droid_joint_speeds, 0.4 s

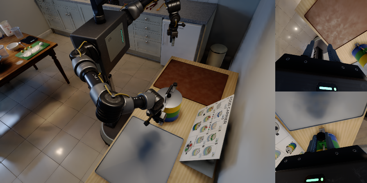R joints 93 40 -119 104 -52 0 67, 502 -251 135, 3 21 -98, -100 9 -1, 27. L joints 123 60 -122 128 -78 11 3, 404 395 292, 0 0 -100, 49 -87 0, 45. Torso joints 881. Base. Camera 655 -761 1013, -31 59 -75, 91 40 -7

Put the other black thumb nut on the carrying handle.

[0.42, -0.07, 0.17, 0.21, -0.29, 0.30, 0.35, 1.00, 0.00, 0.00, 0.00, 0.00, 0.00, 0.00, 0.00, 0.59, 0.000, 0.000, 0.000, 0.000]
